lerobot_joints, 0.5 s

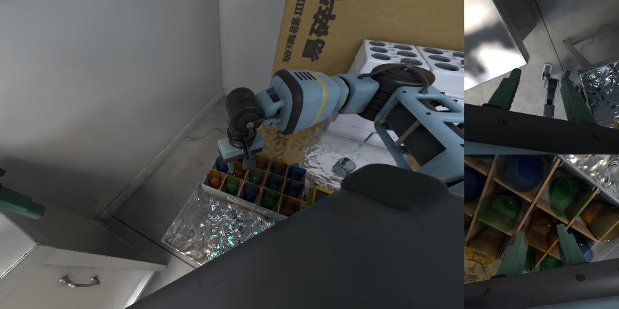R joints 118 44 -92 121 -95 87 80, 436 -169 76, 1 1 -100, 5 100 1, 42. L joints 126 57 -74 122 103 -106 69, 419 257 221, -1 1 -100, 2 -100 -1, 57. Torso joints 345. Base. Head -26 52. Camera 203 -33 478, 56 -27 -79, -43 -90 0
{"right_j1.pos": 118.1, "right_j2.pos": 44.1, "right_j3.pos": -92.3, "right_j4.pos": 120.7, "right_j5.pos": -94.9, "right_j6.pos": 86.7, "right_j7.pos": 79.8, "right_grip.pos": 38, "left_j1.pos": 126.2, "left_j2.pos": 56.8, "left_j3.pos": -74.2, "left_j4.pos": 121.8, "left_j5.pos": 103.2, "left_j6.pos": -106.2, "left_j7.pos": 68.6, "left_grip.pos": 52, "t1.pos": 344.7, "forward.pos": 0.0, "left.pos": 0.0, "turn_left.pos": 0.0, "pan.pos": -25.7, "tilt.pos": 51.8}

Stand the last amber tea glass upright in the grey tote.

{"right_j1.pos": 117.9, "right_j2.pos": 44.1, "right_j3.pos": -92.4, "right_j4.pos": 120.7, "right_j5.pos": -95.2, "right_j6.pos": 86.6, "right_j7.pos": 79.8, "right_grip.pos": 52, "left_j1.pos": 126.2, "left_j2.pos": 56.8, "left_j3.pos": -74.2, "left_j4.pos": 121.8, "left_j5.pos": 103.3, "left_j6.pos": -106.2, "left_j7.pos": 68.6, "left_grip.pos": 52, "t1.pos": 344.7, "forward.pos": 0.0, "left.pos": 0.0, "turn_left.pos": 0.0, "pan.pos": -25.7, "tilt.pos": 51.8}
